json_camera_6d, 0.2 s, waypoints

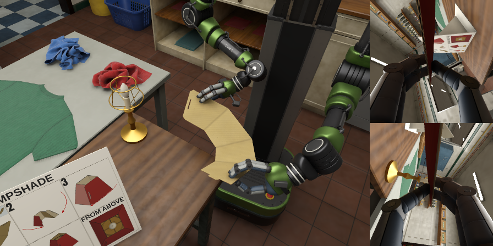R 64 -92 1018, -88 35 -33, 18 -39 -90, 0, tips 0 -8 144, 12 5 147, -12 4 146. L 136 148 744, -99 -3 12, -1 98 18, 0, tips 0 6 144, 12 -7 146, -12 -6 145. Camera 857, -1 -68 -74
{"right": {"position": [0.064, -0.092, 1.018], "rotation": [0.444, 0.851, -0.279, 0.180, -0.390, -0.903], "gripper": 0.000, "thumb": [0.000, -0.008, 0.144], "index": [0.012, 0.005, 0.147], "middle": [-0.012, 0.004, 0.146]}, "left": {"position": [0.136, 0.148, 0.744], "rotation": [0.126, -0.174, 0.977, -0.010, 0.984, 0.177], "gripper": 0.000, "thumb": [0.000, 0.006, 0.144], "index": [0.012, -0.007, 0.146], "middle": [-0.012, -0.006, 0.145]}}

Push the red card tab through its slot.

{"right": {"position": [0.062, -0.091, 0.998], "rotation": [0.489, 0.869, -0.074, 0.308, -0.252, -0.917], "gripper": 0.000, "thumb": [0.000, 0.010, 0.134], "index": [0.012, -0.013, 0.137], "middle": [-0.012, -0.012, 0.137]}, "left": {"position": [0.152, 0.122, 0.740], "rotation": [0.117, 0.050, 0.992, -0.029, 0.998, -0.047], "gripper": 0.000, "thumb": [0.000, -0.013, 0.133], "index": [0.012, 0.009, 0.138], "middle": [-0.012, 0.009, 0.138]}}
